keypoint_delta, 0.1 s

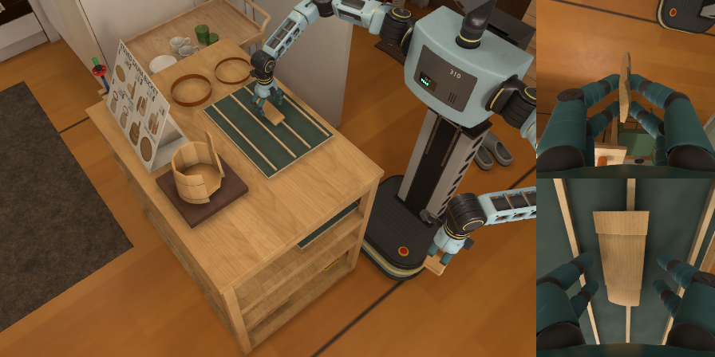R -59 1276 1228, 4 100 3, 79 -5 62, 68, tips 19 -42 131, 19 42 131, -19 42 131, -19 -42 131. L 410 1107 513, 3 100 3, 68 -4 74, 4, tips 19 9 130, 19 -11 131, -19 -11 131, -19 9 131. Base. Camera 1328, -4 82 57, 100 5 0

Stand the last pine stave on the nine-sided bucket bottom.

R501517499498500499504498505t500499500i500501500r500499500 L501500500496499497502499504t500485493i500523487m500523487r500478488 B500500500
